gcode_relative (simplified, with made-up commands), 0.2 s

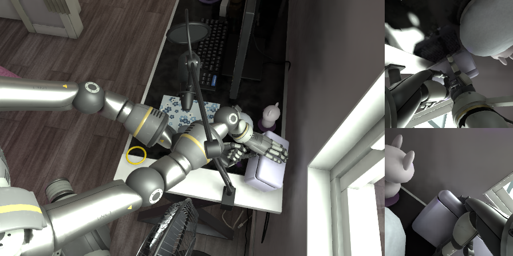R 823 -220 55, 12 -21 -97, 59 -77 25, 81, tips 13 -19 98, 18 113 88, 3 115 90, -10 113 87, -24 100 76. L 758 -196 126, 67 -47 57, -28 56 78, 0, tips 28 -66 79, 24 -92 102, 4 -34 54, -8 -32 49, -19 -31 46. Camera 382 -459 957, 29 42 -86, 83 -56 0

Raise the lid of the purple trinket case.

T1 G91 G1 X3.2 Y-0.6 Z12.7 A-1.2 B-1.5 C0.3 S80.6
T1 M100 (thumb) 0.1 -4.8 -3.4
T1 M100 (index) -0.2 3.5 -2.5
T1 M100 (middle) -0.2 3.1 -2.1
T1 M100 (little) -0.9 1.5 -1.5
T2 G91 G1 X-1.8 Y-0.3 Z-3.5
T2 M100 (index) -0.6 0.6 1.1
